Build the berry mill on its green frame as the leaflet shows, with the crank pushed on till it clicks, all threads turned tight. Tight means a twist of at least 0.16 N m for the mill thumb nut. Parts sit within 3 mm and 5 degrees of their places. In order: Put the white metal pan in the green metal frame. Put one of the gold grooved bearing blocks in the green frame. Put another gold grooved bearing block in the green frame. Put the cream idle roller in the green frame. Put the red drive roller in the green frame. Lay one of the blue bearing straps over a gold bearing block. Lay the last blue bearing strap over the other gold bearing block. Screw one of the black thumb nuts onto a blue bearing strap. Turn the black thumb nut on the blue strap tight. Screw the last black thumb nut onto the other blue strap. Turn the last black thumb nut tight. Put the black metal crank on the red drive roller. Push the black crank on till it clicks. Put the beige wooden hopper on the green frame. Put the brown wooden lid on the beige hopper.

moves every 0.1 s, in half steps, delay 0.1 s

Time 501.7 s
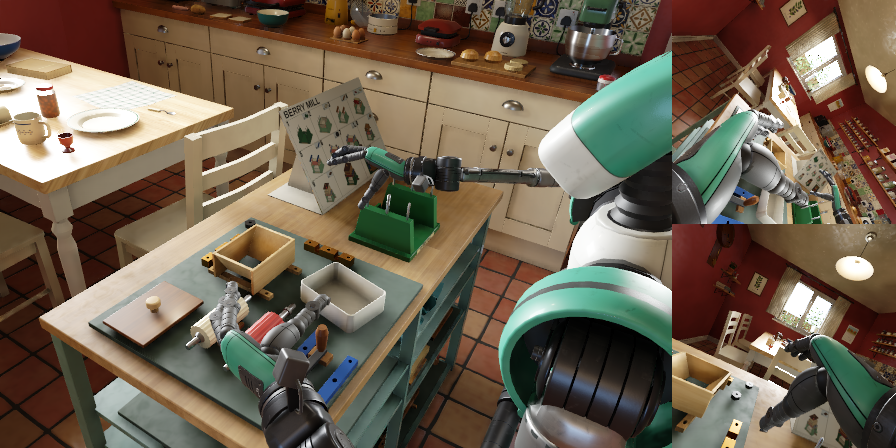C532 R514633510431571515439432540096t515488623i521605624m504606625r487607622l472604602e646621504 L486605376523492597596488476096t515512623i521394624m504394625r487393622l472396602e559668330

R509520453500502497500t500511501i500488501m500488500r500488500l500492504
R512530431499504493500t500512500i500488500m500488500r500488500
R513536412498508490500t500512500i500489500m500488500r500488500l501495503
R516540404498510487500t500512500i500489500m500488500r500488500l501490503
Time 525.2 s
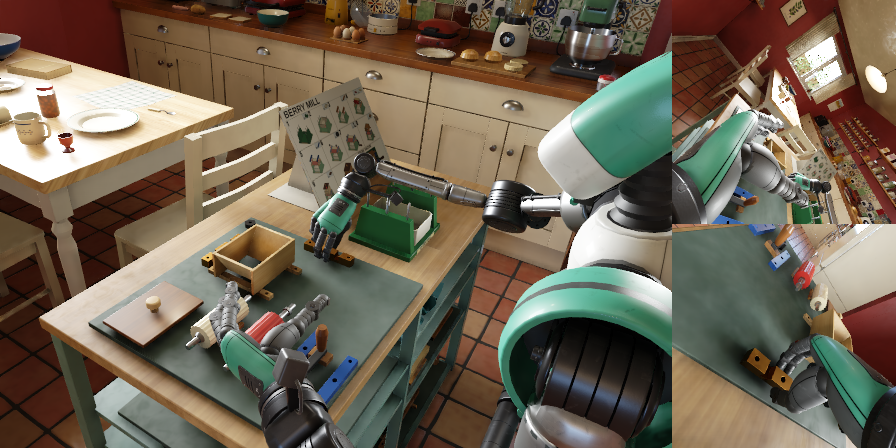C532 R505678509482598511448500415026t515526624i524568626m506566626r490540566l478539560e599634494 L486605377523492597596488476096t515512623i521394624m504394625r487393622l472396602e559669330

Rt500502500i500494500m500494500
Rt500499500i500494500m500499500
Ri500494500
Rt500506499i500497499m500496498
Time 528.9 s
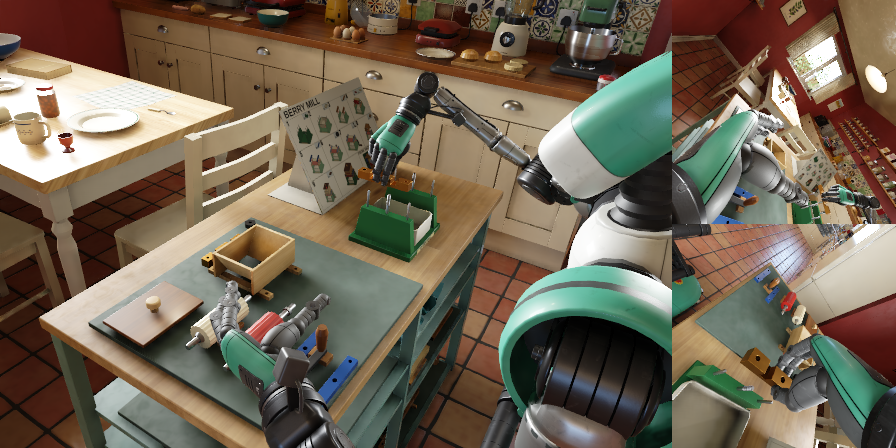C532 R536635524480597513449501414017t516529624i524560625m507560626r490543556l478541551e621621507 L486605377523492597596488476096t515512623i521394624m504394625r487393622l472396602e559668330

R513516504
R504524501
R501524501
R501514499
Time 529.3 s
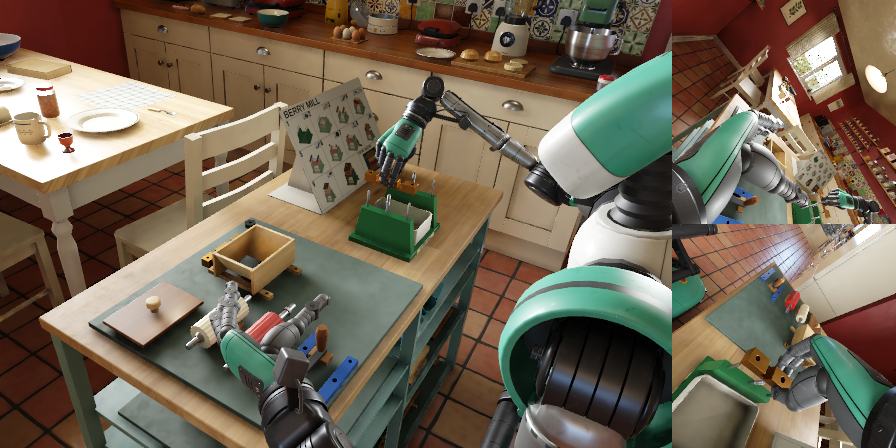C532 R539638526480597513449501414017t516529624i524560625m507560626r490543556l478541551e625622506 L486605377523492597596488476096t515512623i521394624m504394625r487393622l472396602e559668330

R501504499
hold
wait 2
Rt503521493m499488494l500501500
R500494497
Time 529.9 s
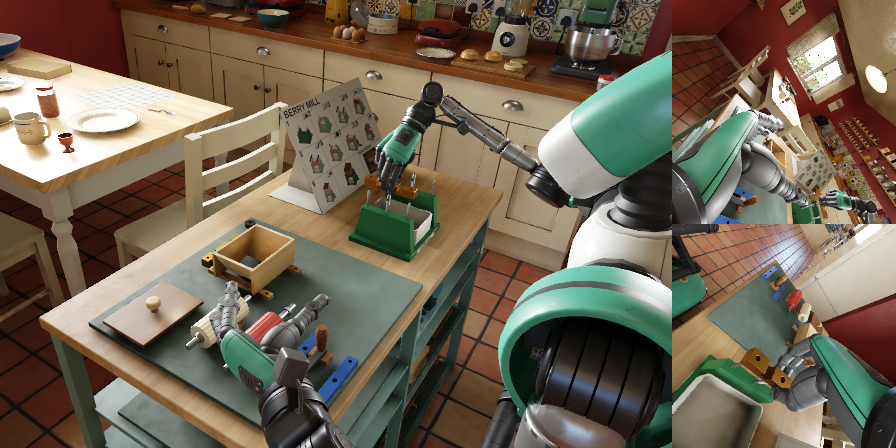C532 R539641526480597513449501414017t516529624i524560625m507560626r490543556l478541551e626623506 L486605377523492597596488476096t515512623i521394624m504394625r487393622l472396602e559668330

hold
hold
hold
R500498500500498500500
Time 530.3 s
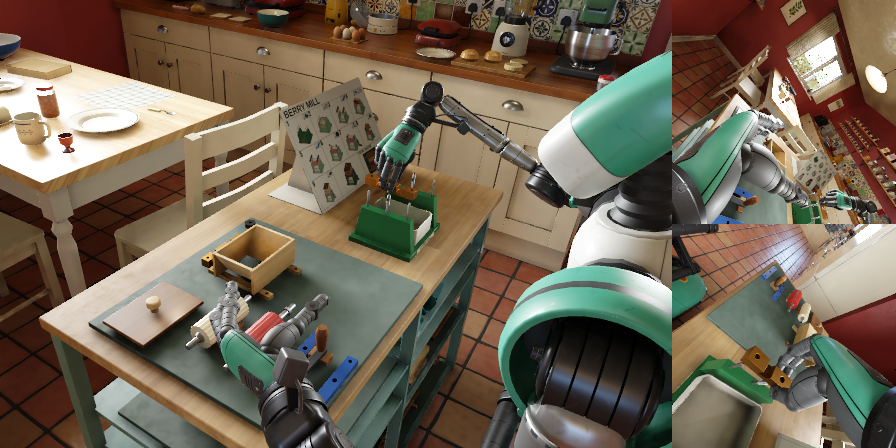C532 R539640525480597513449501414017t517529624i524561625m507560625r490543556l478542551e626623506 L486605377523492597596488476096t515512623i521394624m504394625r487393622l472396602e559668330

R500500500500496497500t500521493
R500500500500494497500
R500502500499492496500
R500506500
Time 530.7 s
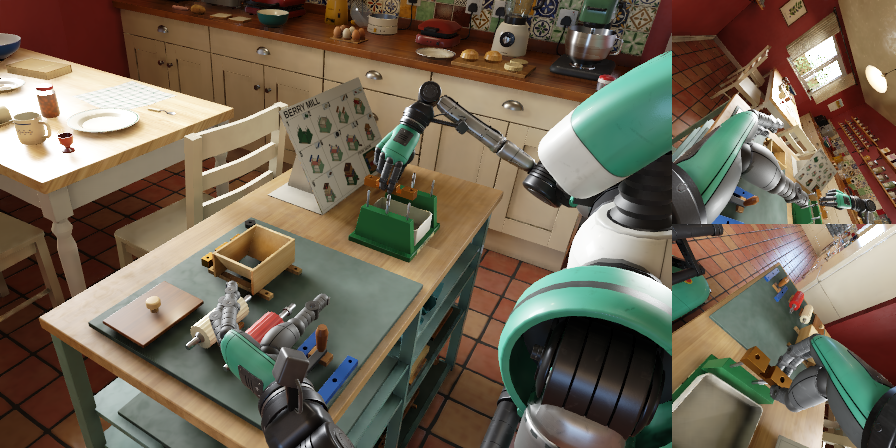C532 R539641526481597513451502413017t517529624i524561625m507560625r490543556l478542551e624623506 L486605377523492597596488476096t515512623i521394624m504394625r487393622l472396602e559668330

R500506500
R500504500
R501500499500498500500
R501498499
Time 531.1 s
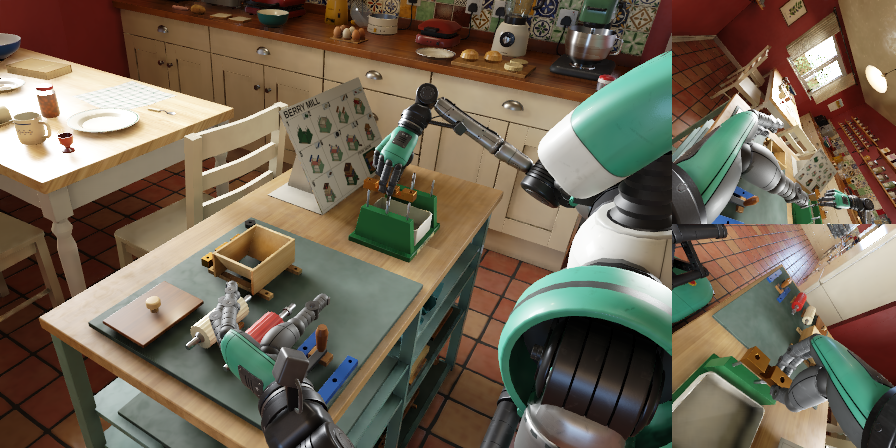C532 R539643526482598512453502412017t517529624i524561625m507560625r490543556l478542551e623623506 L486605377523492597596488476096t515512623i521394624m504394625r487393622l472396602e559668330

hold
hold
R500496500503502500500
R500498500
R503504500
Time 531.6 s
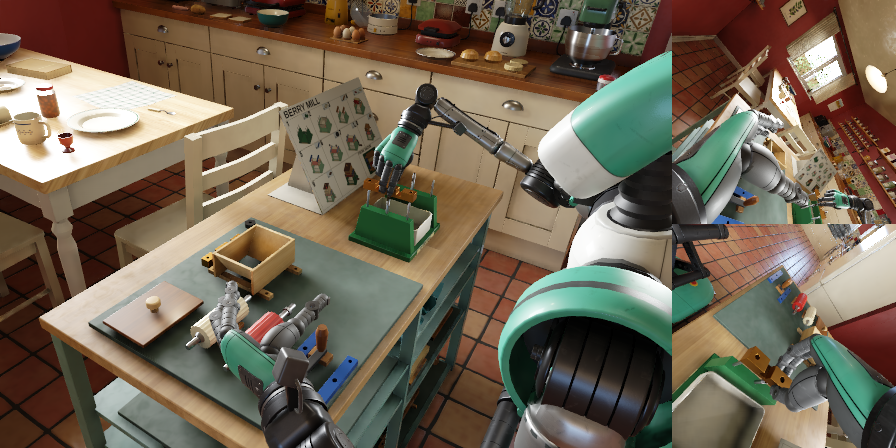C532 R539643526482598512453502412017t517529624i524561625m507560625r490543556l478542551e623623506 L486605377523492597596488476096t515512623i521394624m504394625r487393622l472396602e559668330

R501510499
R501514499
R500520500t499521493
R500528500
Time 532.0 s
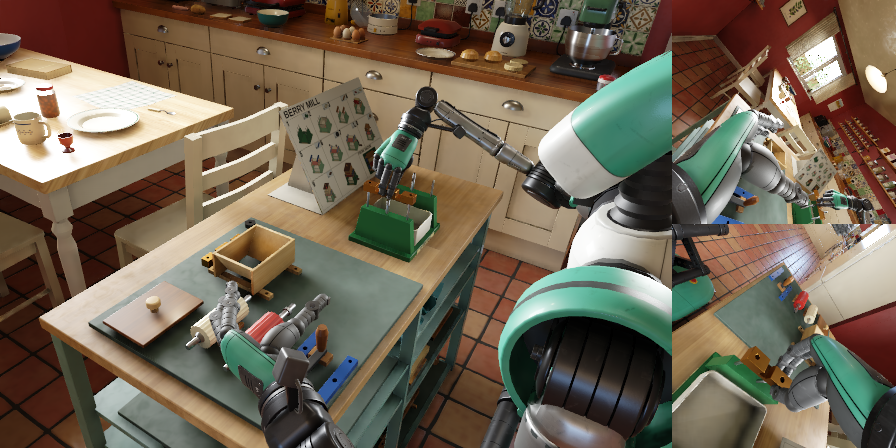C532 R539645526482598513453503412017t517529624i524561625m507560625r490543556l478542551e624624506 L486605377523492597596488476096t515512623i521394624m504394625r487393622l472396602e559668330

R501534499
R501536499
R501532501
R500524500
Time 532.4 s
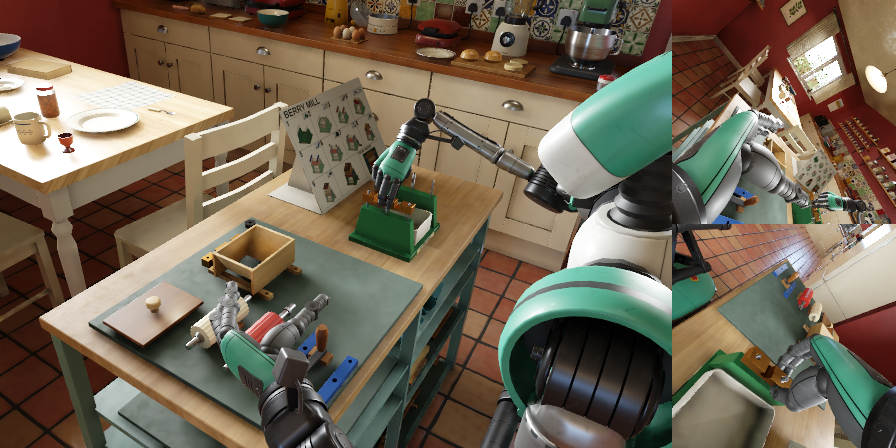C532 R539652526482598513453503412016t517529624i524561625m507560625r490543556l478542551e625626505 L486605377523492597596488476096t515512623i521394624m504394625r487393622l472396602e559668330

R500516500
hold
hold
hold
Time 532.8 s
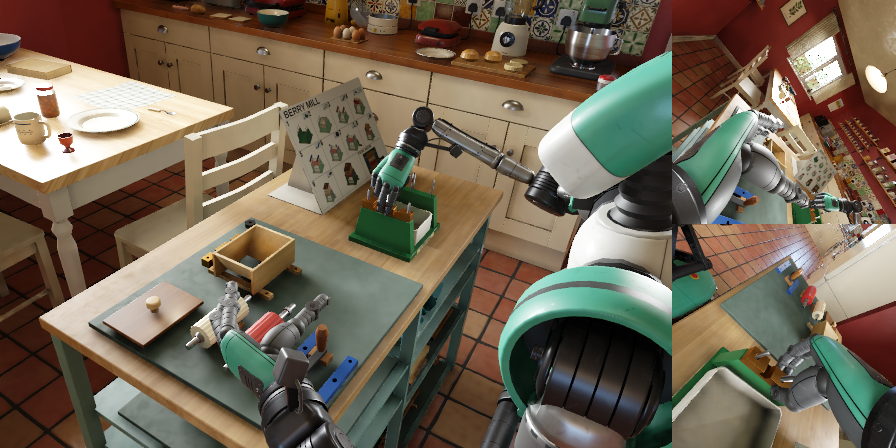C532 R539656526482598513453503412016t517529624i524561625m507560625r490543556l478542551e625627504 L486605377523492597596488476096t515512623i521394624m504394625r487393622l472396602e559668330

R501500499t499511498i499495499m499494498
Rt500499500i500499500m500499500
Ri500501500m500501500
Rt500499500i500502500m500502500
Rt500499500i500503500m500502500
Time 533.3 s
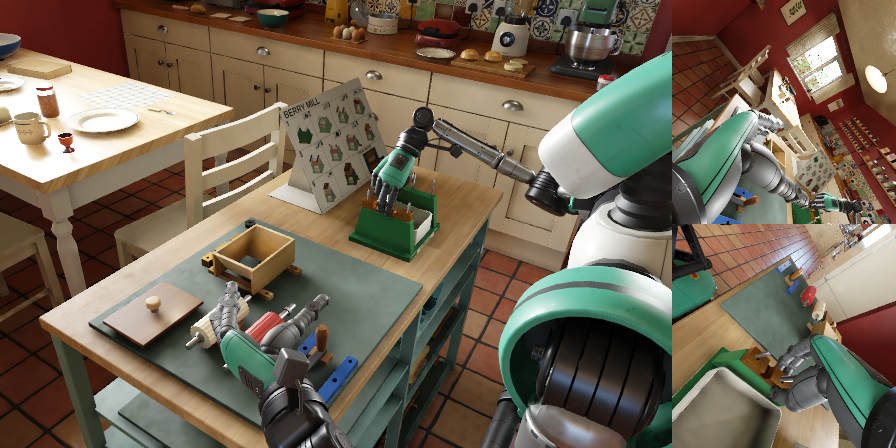C532 R539656526482598513453503412020t517526625i524562626m507561626r490543556l478542551e626627504 L486605377523492597596488476096t515512623i521394624m504394625r487393622l472396602e559668330

Rt500498500i500503500m500503500
Rt499493500i500509500m500510500r500499504l501498503
Rt499494500l500499503
Rt499497500r500498507l501497504
Rm499503500l501499505
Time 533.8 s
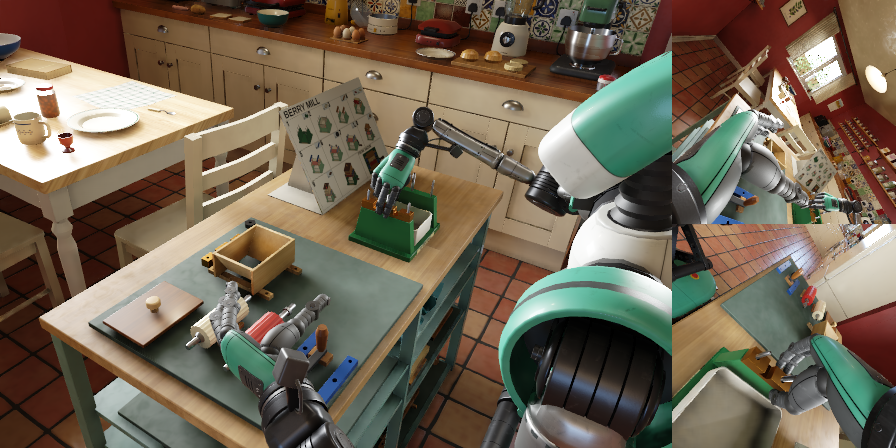C532 R539656526482598513453503412034t516521625i524570626m507570626r490542558l478541553e626627504 L486605377523492597596488476096t515512623i521394624m504394625r487393622l472396602e559668330

Rr500500504l500500503
Rr500500502l500500503
Rr500500502
hold
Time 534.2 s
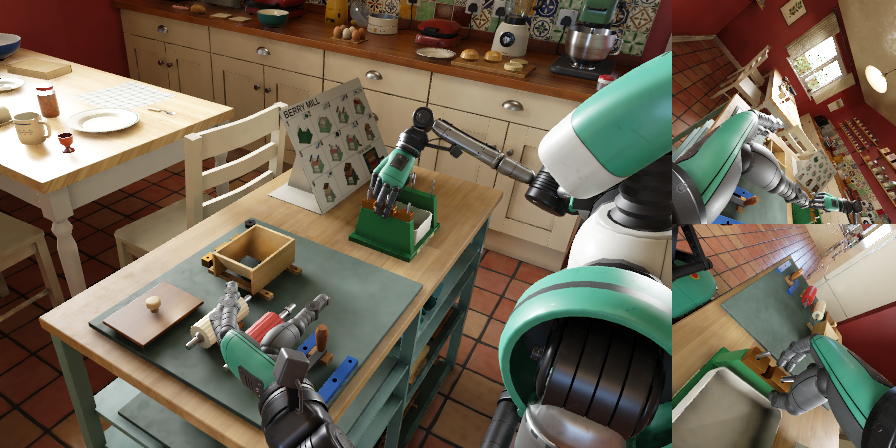C532 R539656526482598513453503412036t516521625i524572626m506573626r490541565l478539558e626627504 L486605377523492597596488476096t515512623i521394624m504394625r487393622l472396602e559668330

Rl501500501
Rr500499501l501500501
R500496500
R500494500
R500482500e501490504
R500466500e501484507
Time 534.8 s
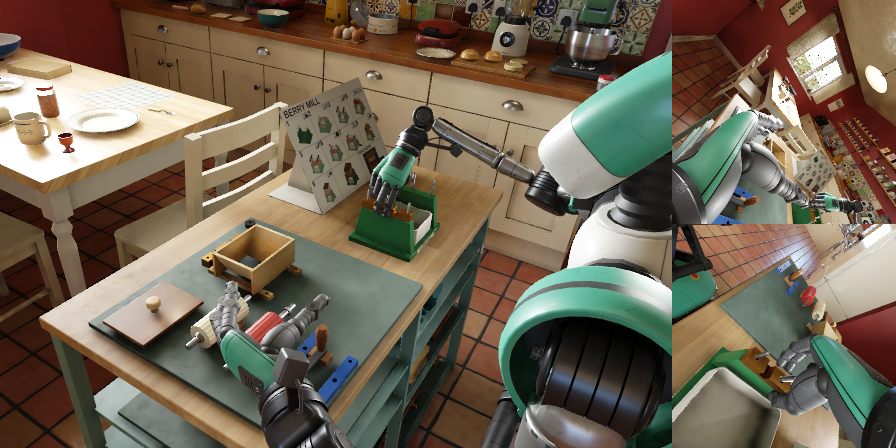C532 R539656526482598513453503412036t516521625i524572626m506573626r490540566l479539559e625627504 L486605377523492597596488476096t515512623i521394624m504394625r487393622l472396602e559668330

R504446499
R508430494
R508430494500502500500
R506448494
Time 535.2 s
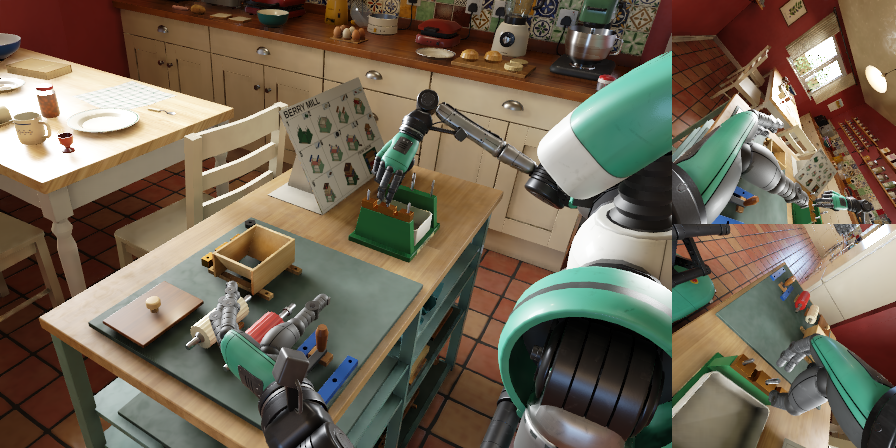C532 R540644525482598513453503412036t516521625i524572626m506573626r490540566l479539559e625623506 L486605377523492597596488476096t515512623i521394624m504394625r487393622l472396602e559669330

R491468494499506501500
R469480495497512503500
R442484494494518503500
R416482491494526503500
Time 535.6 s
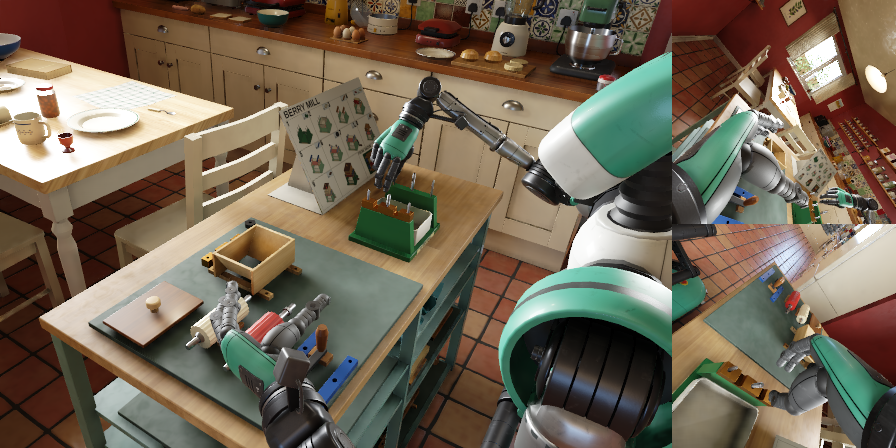C532 R534637524482598512446500416036t516521625i524572626m506573626r490540566l479539559e620621506 L486605377523492597596488476096t515512623i521394624m504394625r487393622l472396602e559669330

R401486490494534506500
R394496488493538507500
R395508490493536507500
R402518491494534506500
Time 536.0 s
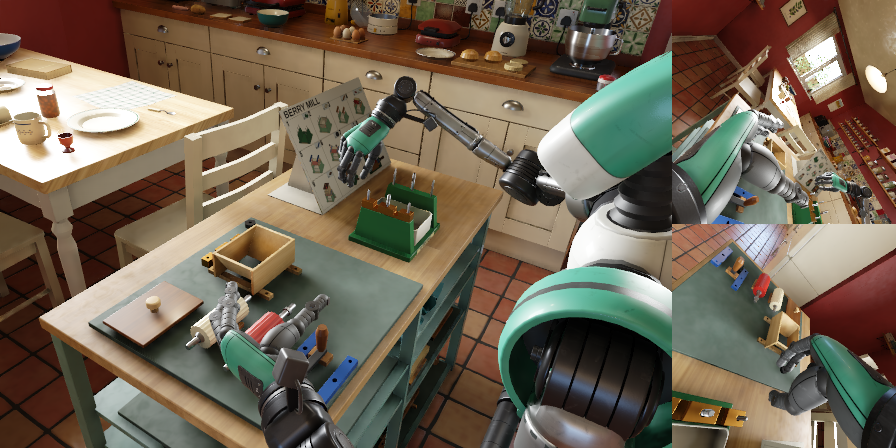C532 R516636522482598511429495430036t516521625i524572626m506573626r490540566l479539559e610621504 L486605377523492597596488476096t515512623i521394624m504394625r487393622l472396602e559669330

R421522492496526504500
R448518494499518504500
R472510497500510503500
hold
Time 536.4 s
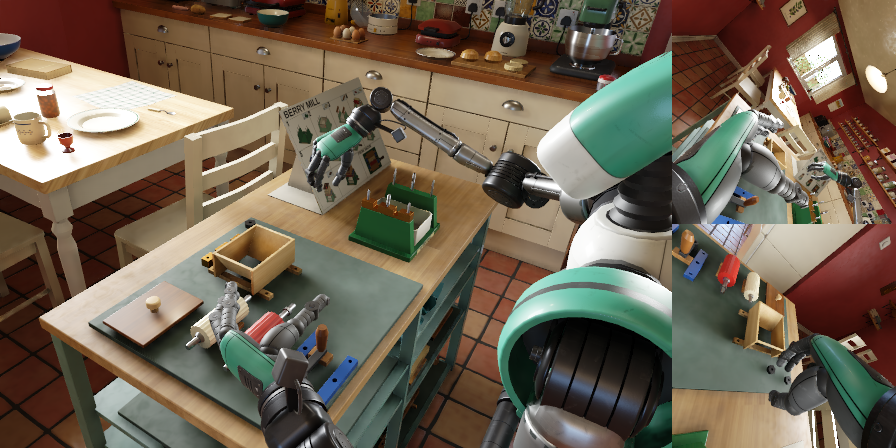C532 R501639521481598512418491443036t516521625i524572626m506573626r490540566l479539559e600621501 L486605377523492597596488476096t515512623i521394624m504394625r487393622l472396602e559669330

hold
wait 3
R501502501
hold
hold
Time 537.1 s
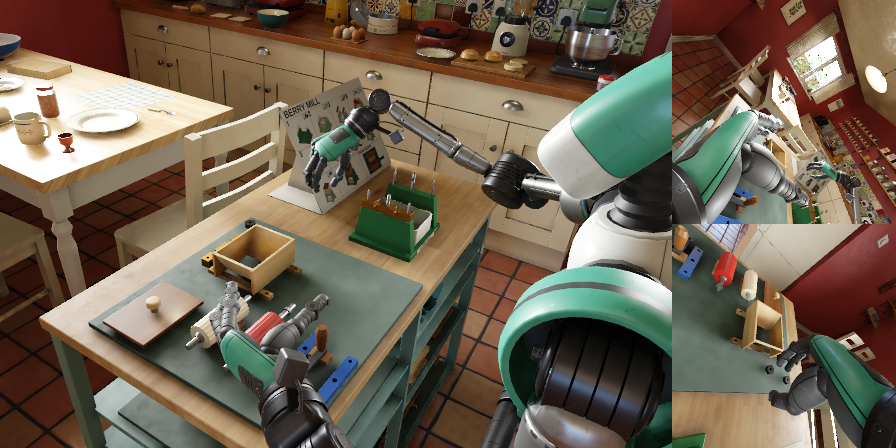C532 R501640521481597512418491443036t516521625i524572626m506573626r490540566l479539559e599622500 L486605377523492597596488476096t515512623i521394624m504394625r487393622l472396602e559669330

hold
B502499500
B507497500
B514494500
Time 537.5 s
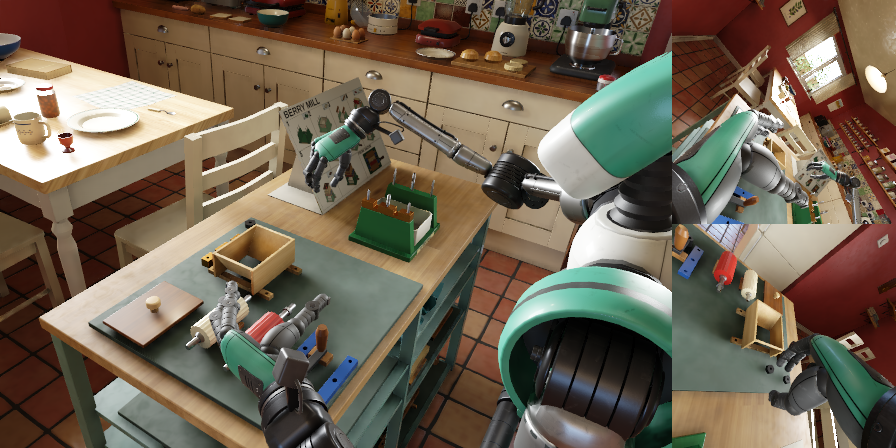C532 R501640521481597512418491443036t516521625i524572626m506573626r490540566l479539559e599622501 L486605377523492597596488476096t515512623i521394624m504394625r487393622l472396602e559669330

B522491500
B529488501
B534486501
B537484501
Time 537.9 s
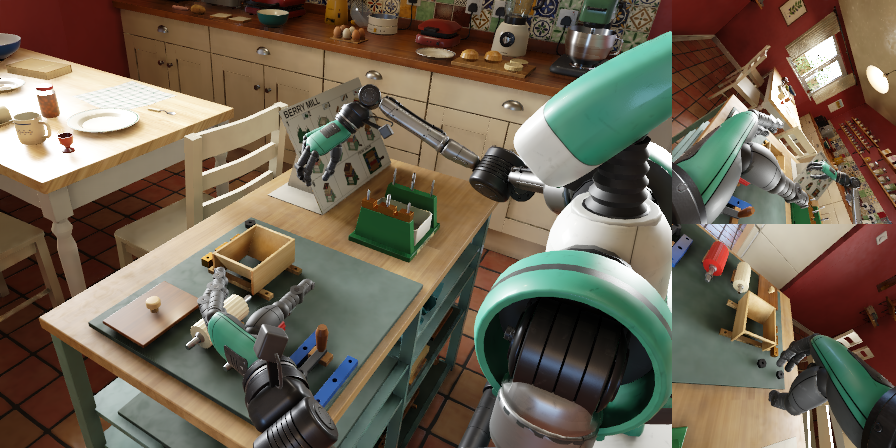C532 R494640530481597512418491443036t516521625i524572626m506573626r490540566l479539559e594622508 L480605385523492597596488476096t515512623i521394624m504394625r487393622l472396602e554669337

B539484501
B539484501
B537485500
B533486500
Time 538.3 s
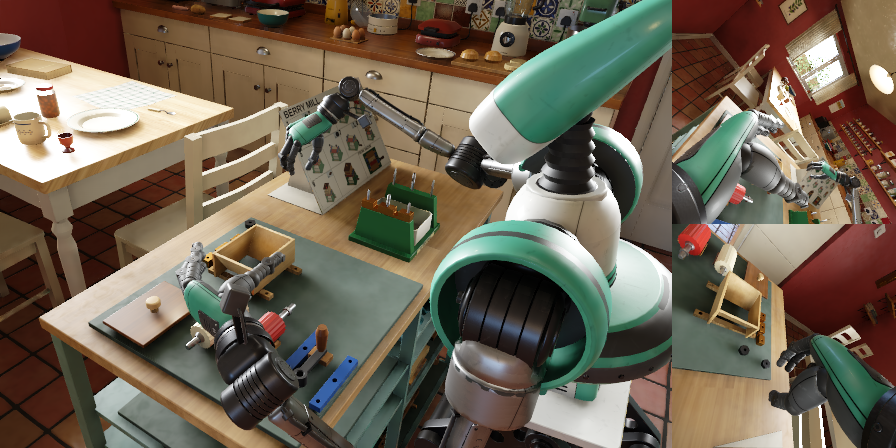C532 R483640544481597512418491443036t516521625i524572626m506573626r490540566l479539559e583622522 L470605399523492597596488476096t515512623i521394624m504394625r487393622l472396602e544669351

B528488501
B522490501
B515494500
B507497500
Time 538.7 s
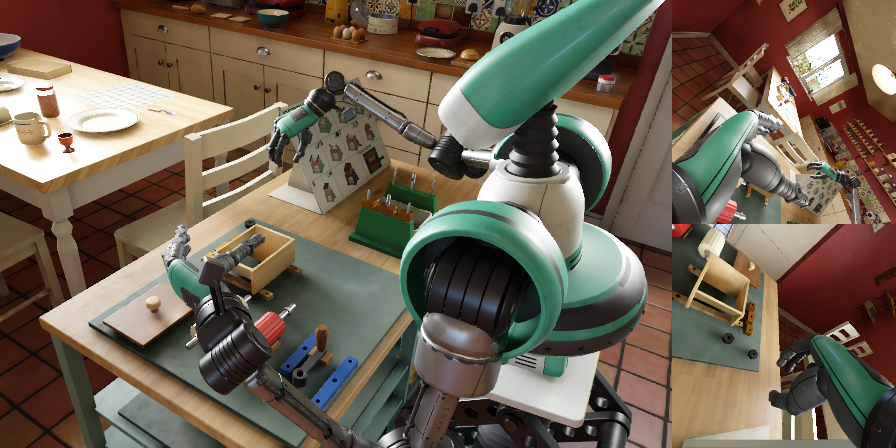C532 R476640554481598512418491443036t516521625i524572626m506573626r490540566l479539559e575622534 L462605410523492597596488476096t515512623i521394624m504394625r487393622l472396602e535669363

hold
hold
hold
hold
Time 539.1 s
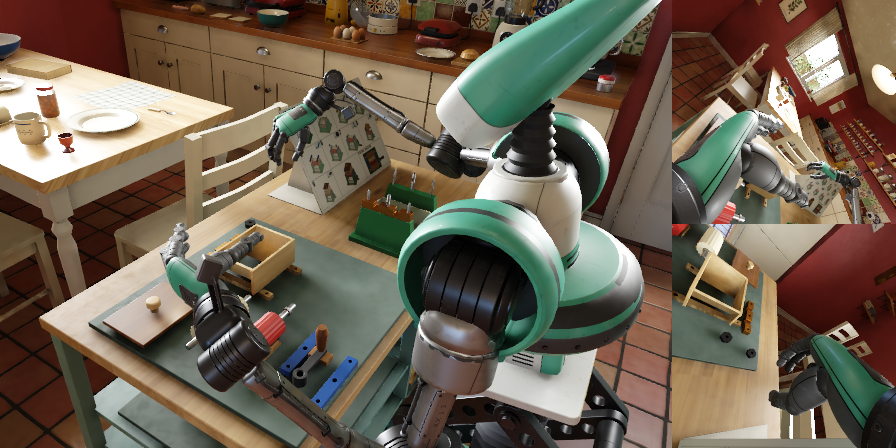C532 R476639554481597512418491443036t516521625i524572626m506573626r490540566l479539559e574622534 L462605409523492597596488476096t515512623i521394624m504394625r487393622l472396602e535669363

hold
hold
hold
hold
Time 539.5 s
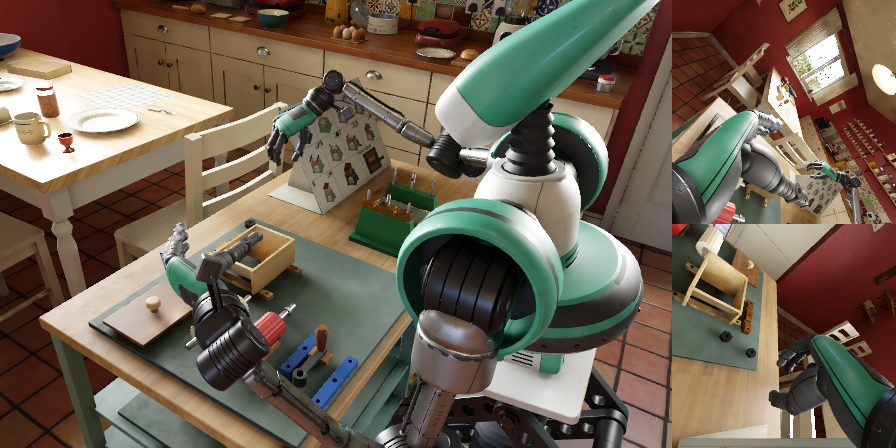C532 R476640554481597512418491443036t516521625i524572626m506573626r490540566l479539559e575622534 L462605410523492597596488476096t515512623i521394624m504394625r487393622l472396602e535669363

Re507490507
Re516476515
Re520468520
Re519466518
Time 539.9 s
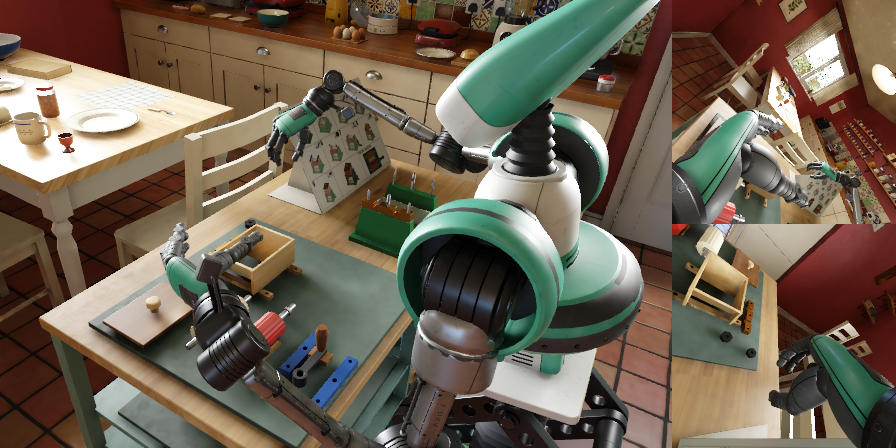C532 R476640554481597512418491443036t516521625i524572626m506573626r490540566l479539559e577618537 L462605410523492597596488476096t515512623i521394624m504394625r487393622l472396602e535669363

R500498500e516466515
Re514466514
Re513466513
R501498501
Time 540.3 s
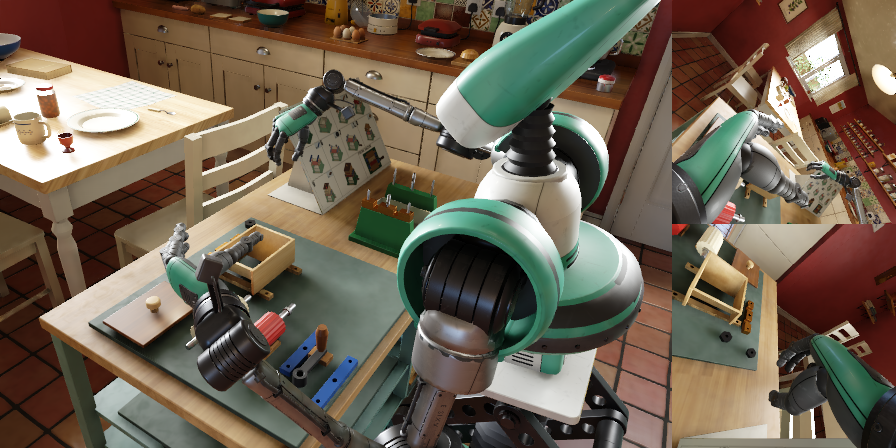C532 R476640554481598512418491443036t516521625i524572626m506573626r490540566l479539559e580611540 L462605410523492597596488476096t515512623i521394624m504394625r487393622l472396602e535669363

Re507486504
hold
hold
R499500499t499501500m500499500
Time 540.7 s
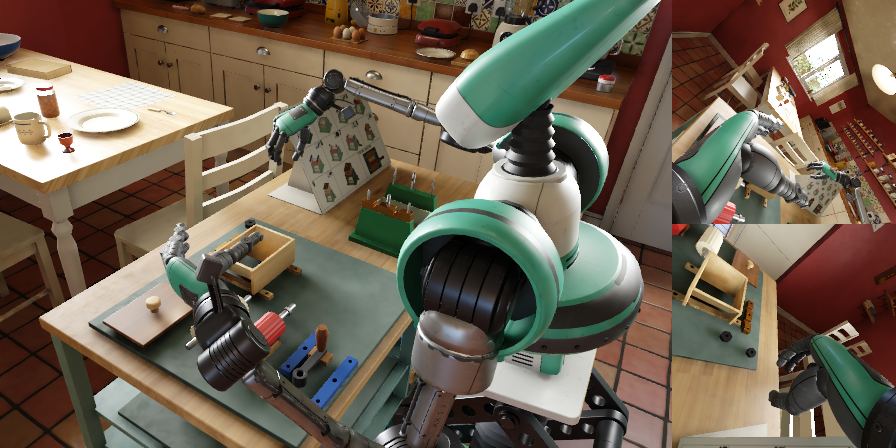C532 R476640554481598512418491443036t516521625i524572626m506573626r490540566l479539559e581609540 L462605410523492597596488476096t515512623i521394624m504394625r487393622l472396602e535669363

R491502497499504501500
R482506493499510501500
R464514485497518503500
R450522477496526504500
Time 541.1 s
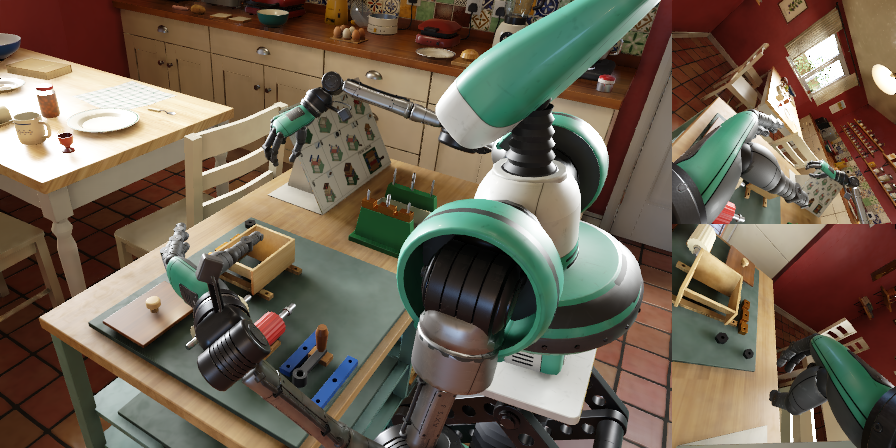C532 R473641553481598512416490447035t515522625i524572626m506572626r490540566l479539559e580609540 L462605410523492597596488476096t515512623i521394624m504394625r487393622l472396602e535669363

R440528472494532506500
R436530468493536507500
R436530465493538507500
R440530461493538507500
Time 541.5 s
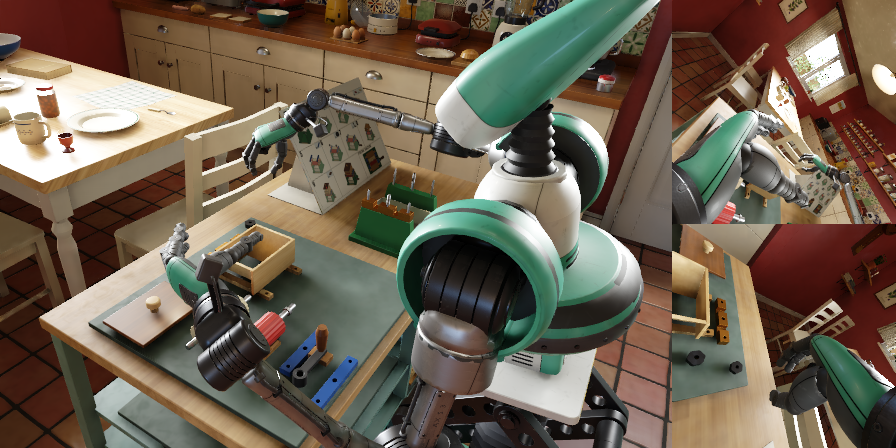C532 R461647547480597511406485469035t515522625i524572626m506572626r490540566l479539559e575612537 L462605410523492597596488476096t515512623i521394624m504394625r487393622l472396602e535669363

R444530457493538507500
R449530452493538507500
R454528450493538507500
R460528444493538507500
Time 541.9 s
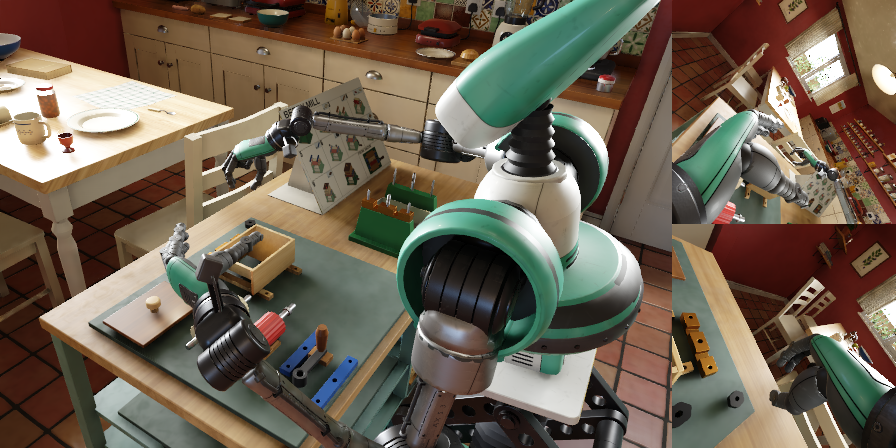C532 R449653538479597511402480496035t515522625i524572626m506572626r490540566l479539559e568614533 L462605410523492597596488476096t515512623i521394624m504394625r487393622l472396602e535669363

R465524438493538507500e469510475
R470518434494538506500
R474516432494540506500
R478524431492538506500
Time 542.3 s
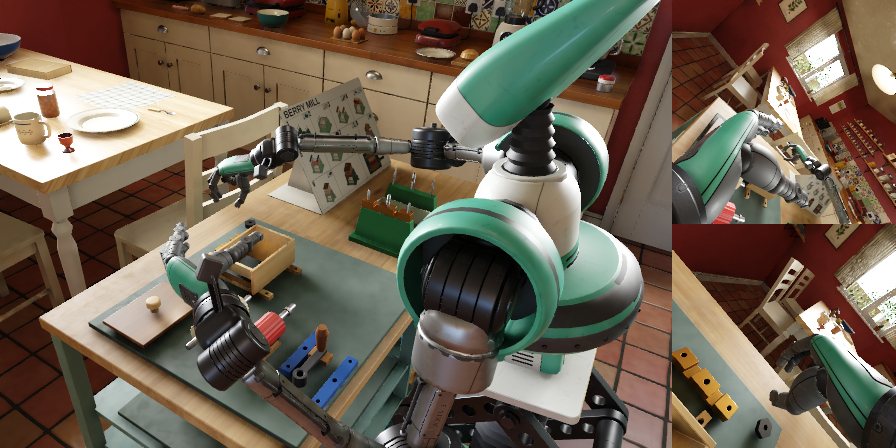C532 R442658526479597512406476523035t515522625i524572626m506572626r490540566l479539559e561617528 L462605410523492597596488476096t515512623i521394624m504394625r487393622l472396602e535669363

R481530434493536507500
R485536441494532506500
R491532455496522504500
R495522470497514503500
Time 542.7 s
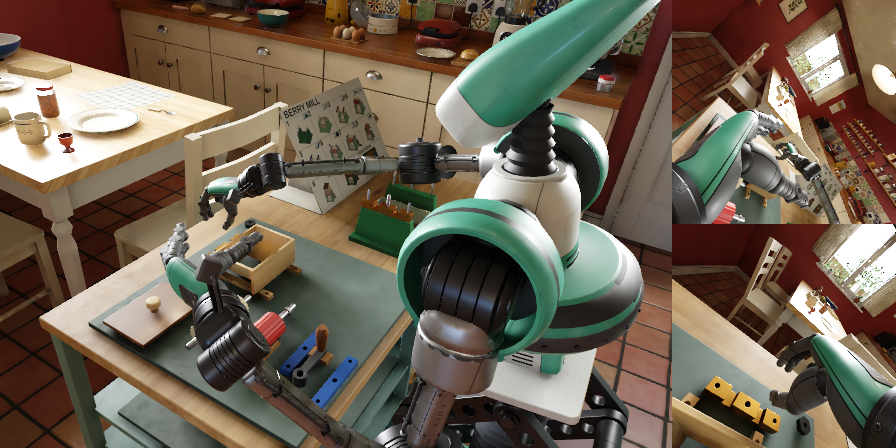C532 R439664512478597513415474546035t515522625i524572626m506572626r490540566l479539559e554622519 L462605410523492597596488476096t515512623i521394624m504394625r487393622l472396602e535669363

R498510487
hold
R500500500500500500500
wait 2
R500508500
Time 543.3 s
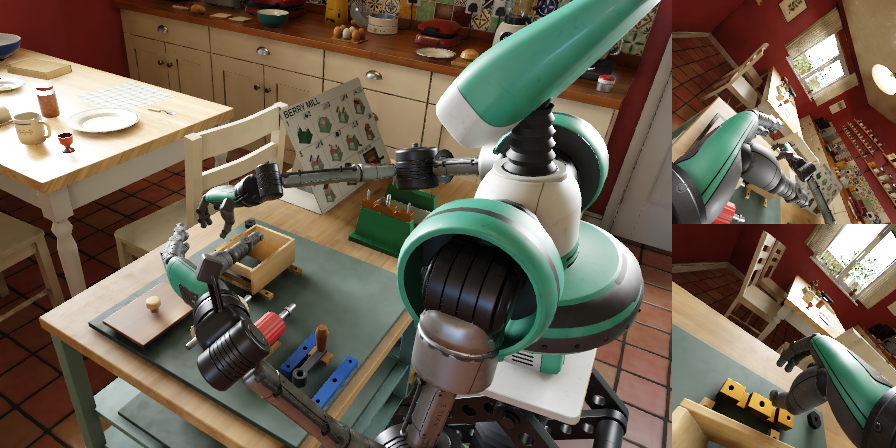C532 R438667510477597513417474550035t515522625i524572626m506572626r490540566l479539559e552624516 L462605410523492597596488476096t515512623i521394624m504394625r487393622l472396602e535669363

R500520500499500499500
R501530501
R501532501
R497524503
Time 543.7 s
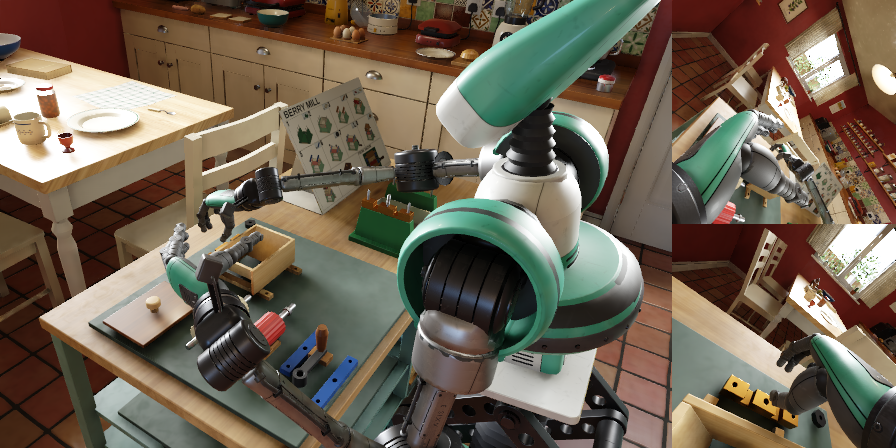C532 R438670510478597512417475550035t515522625i524572626m506572626r490540566l479539559e552625515 L462605410523492597596488476096t515512623i521394624m504394625r487393622l472396602e535669363

R493514504
R487510510t501500500
R483508512
R486498511e491488497
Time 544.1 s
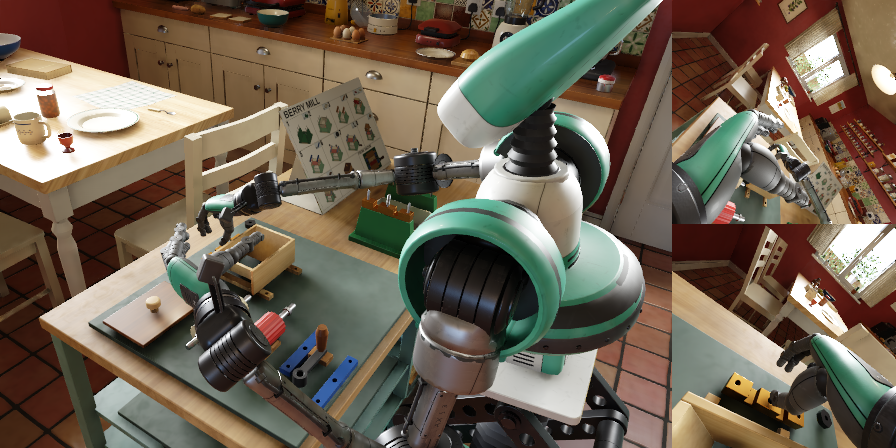C532 R437673510478597512417475550036t514521625i524572626m506572626r490540566l479539559e551626513 L463605409523492597597488476096t515512623i521394624m504394625r487393622l472396602e535669363

R492488509500500500500
R496478504t502502499
R500474500t501501500
R503480500
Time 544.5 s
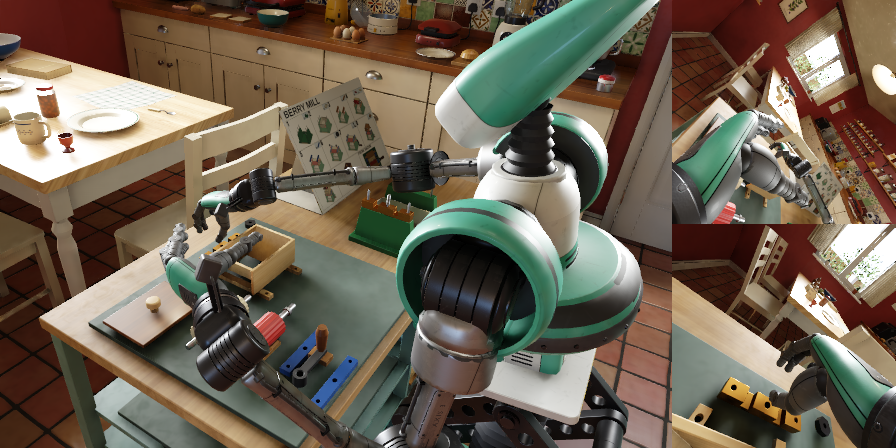C532 R435671512479597512417475550035t515522625i524572626m506572626r490540566l479539559e549624513 L462605410523492597596488476096t515512623i521394624m504394625r487393622l472396602e535669363

Rt499500500
hold
hold
R501500499499500496500
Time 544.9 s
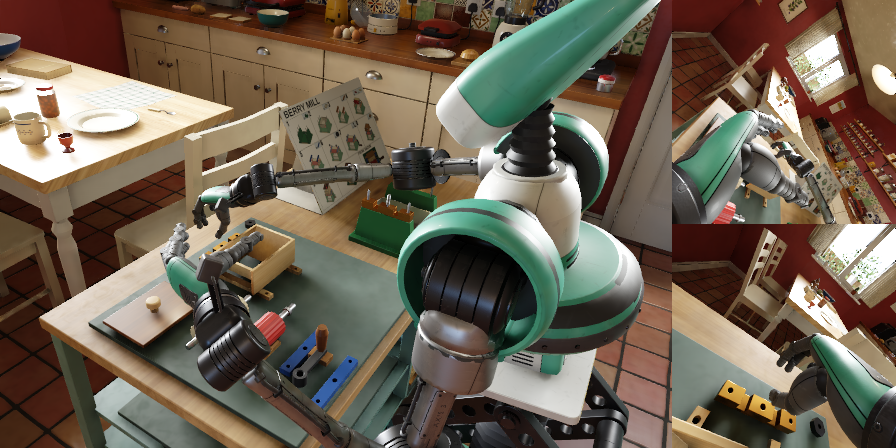C532 R435668512478597512417475550035t515522624i524572626m506572626r490540566l479539559e550623514 L462605410523492597596488476096t515512623i521394624m504394625r487393622l472396602e535669363

R507500496496498493500
R511500491493498487500
R518504490488500480500
R518504487486500478500
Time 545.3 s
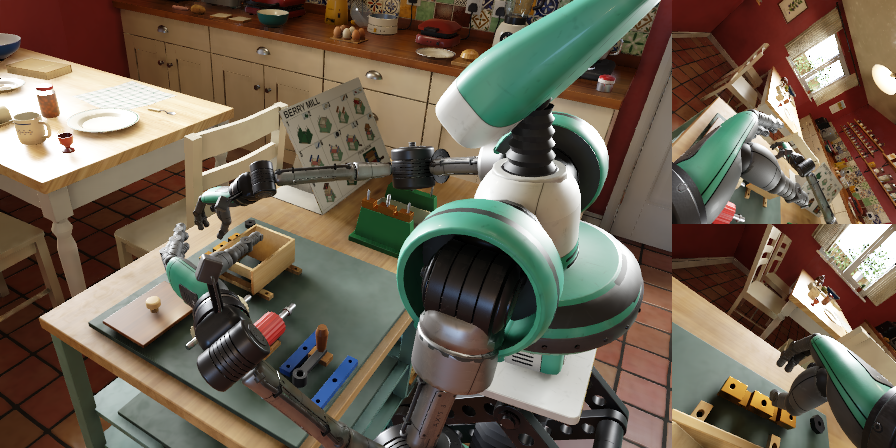C532 R437669511483598509416481550035t515522624i524572626m506572626r490540566l479539559e549623514 L462605410523492597596488476096t515512623i521394624m504394625r487393622l472396602e535669363

R518504487486498478500
R515502490490498482500
R510500493494500489500
hold
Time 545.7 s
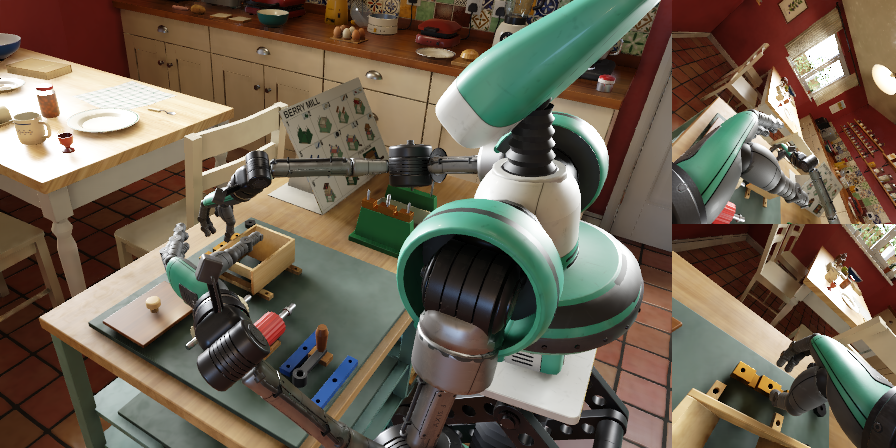C532 R441670508498600500414498550035t515522624i524572626m506572626r490540566l479539559e547621512 L462605410523492597596488476096t515512623i521394624m504394625r487393622l472396602e535669363

hold
R500498500
hold
R500500500
R501508501
R503520500499500499500
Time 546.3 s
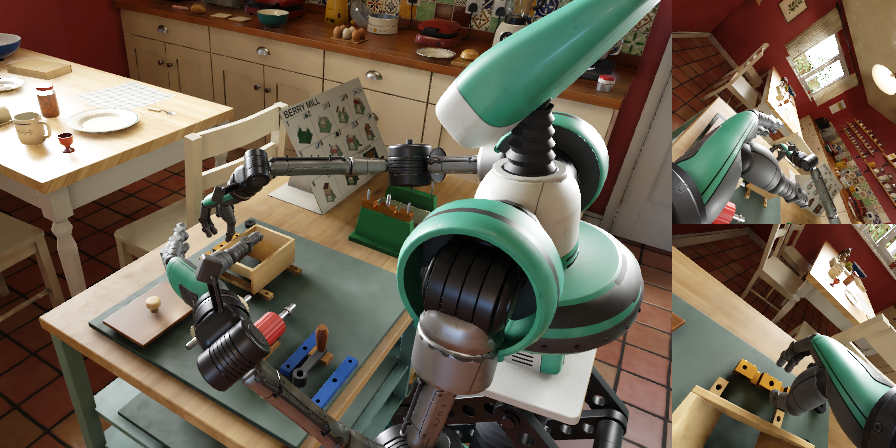C532 R441670508500600499414500551035t515522624i524572626m506572626r490540566l479539559e547621512 L462605410523492597596488476096t515512623i521394624m504394625r487393622l472396602e535669363

R503530500
R501534501
R501532501
R500524500
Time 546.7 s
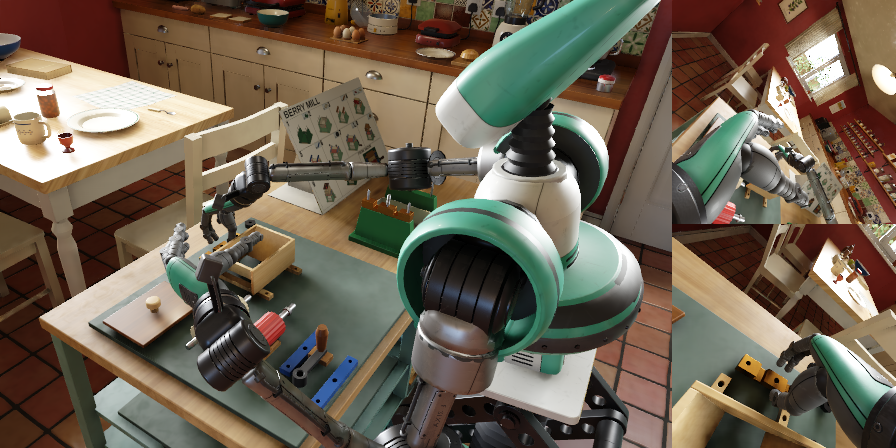C532 R442675508501600499414501551035t515522624i524572626m506572626r490540566l479539559e547623511 L462605410523492597596488476096t515512623i521394624m504394625r487393622l472396602e535669363

R500512500
R500504500
hold
hold
